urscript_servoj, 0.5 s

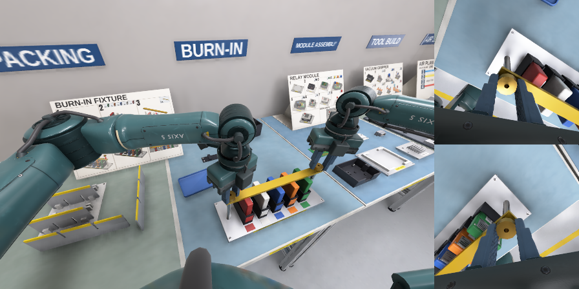R joints 111 71 -111 107 -83 88 50, 421 -360 134, -1 1 -100, -27 -96 0, 25. L joints 89 5 -85 101 -89 94 -50, 343 -67 134, -1 0 -100, 54 -84 0, 25. Torso joints 403. Base. Camera 114 -9 484, 78 -8 -62, -10 -100 0
servoj([1.9352, 1.2326, -1.9307, 1.8613, -1.4508, 1.5278, 0.8762]) # right
rq_move(197) # right
servoj([1.5614, 0.0787, -1.4868, 1.7638, -1.5518, 1.6489, -0.8794]) # left
rq_move(197) # left
set_torso([0.403])
set_base([0.000, 0.000, 0.0000])

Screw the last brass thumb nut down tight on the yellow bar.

servoj([1.9609, 1.2201, -1.9652, 1.8545, -1.4512, 1.5206, 2.0105]) # right
rq_move(231) # right
servoj([1.5577, 0.0806, -1.4836, 1.7632, -1.5604, 1.6493, -2.0117]) # left
rq_move(231) # left
